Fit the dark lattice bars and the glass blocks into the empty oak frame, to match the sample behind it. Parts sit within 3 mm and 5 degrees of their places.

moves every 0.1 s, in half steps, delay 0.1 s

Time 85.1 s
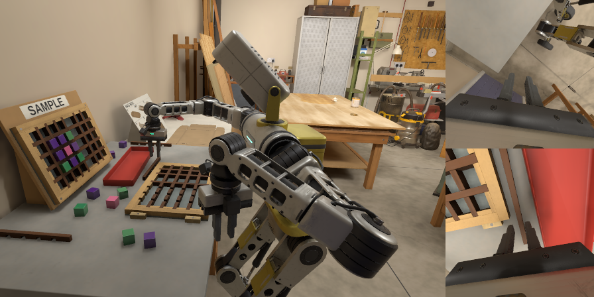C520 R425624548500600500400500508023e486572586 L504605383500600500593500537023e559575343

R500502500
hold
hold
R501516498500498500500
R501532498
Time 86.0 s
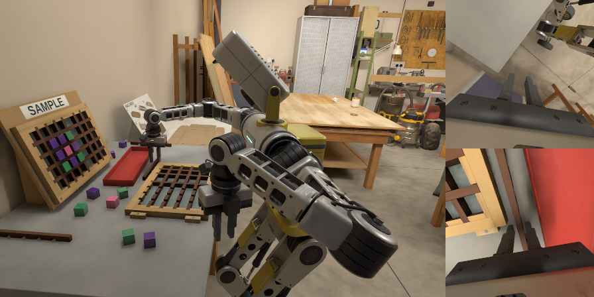C520 R425632548500600500400500507023e486574586 L504605383500600500593500537023e559575343

R500506500
hold
hold
R500500500499500502477
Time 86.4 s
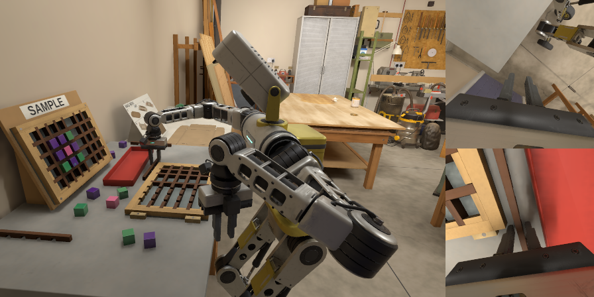C520 R425634548500600500400500507023e486575586 L504605383500600500593500537023e559575343

hold
hold
hold
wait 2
R500482500
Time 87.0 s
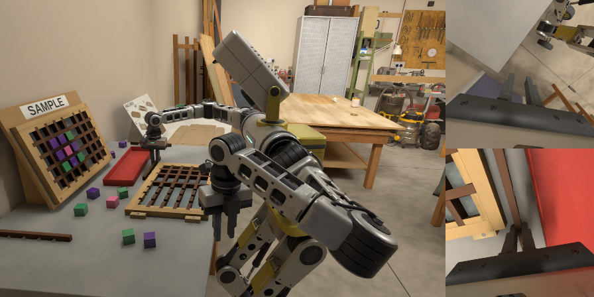C520 R425634548499600500400499507011e487575586 L504605383500600500593500537023e559575343

R502462496500498500500e497484501
R506440485500490500500e496476495
R511432470500478500500
R522452440501456498500
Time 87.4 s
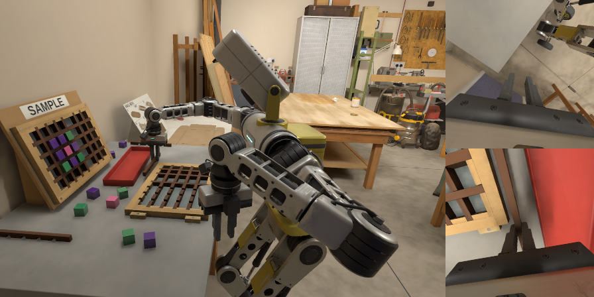C520 R426627547499600500400499504011e487572586 L504605383500600500593500537023e559575343

R534480409500436500500
R542498389500424500500
R546500382497418501500e462496464
R548500378496414503500e459494458
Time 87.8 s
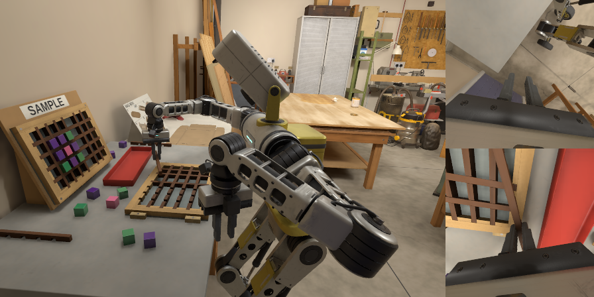C520 R432621529499600500407499462011e482570582 L504605383500600500593500537023e559575343

R547500376493414505500e456496450
R547500376490414506500e457502448
R545502379490416506500e456504441
R540514392489426503500e461506441
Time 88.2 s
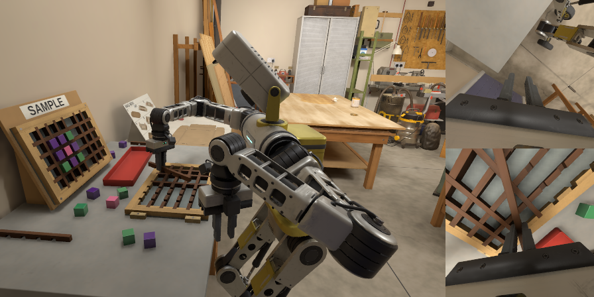C520 R442621503497600495448494414011e473570572 L504605383500600500593500537023e559575343

R535526412491440500500
R522528444493462501500
R510522472496482500500
R503514490498494499500
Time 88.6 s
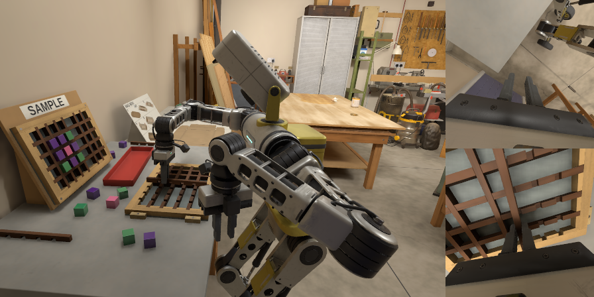C520 R450625484499599488491488401011e466572561 L504605383500600500593500537023e559575343

R501508498
R500506500
hold
hold
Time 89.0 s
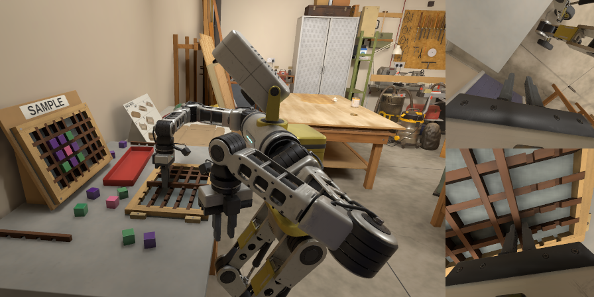C520 R450627483499599488493488401011e465573561 L504605383500600500593500537023e559575343

hold
R500502500
R499508502
R499508502
R496506503
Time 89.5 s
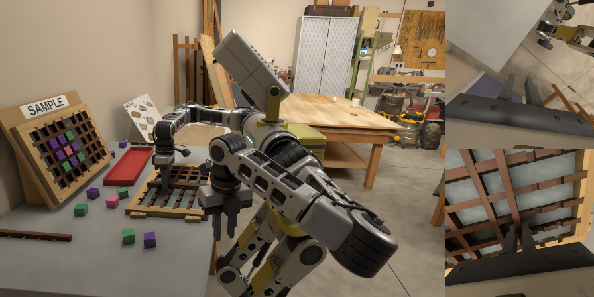C520 R450628483499599488493488401011e465574561 L504605383500600500593500537023e559575343

R496504503
R497502505500500500500
R497504505506500501500
R498506504515500501500
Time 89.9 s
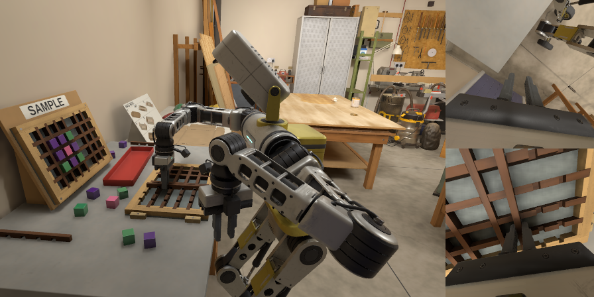C520 R450629483499599487493487401011e466574561 L504605383500600500593500537023e559575343

R498510504518500500500
R498512504516500499500
R498512504512500499500
R499514502
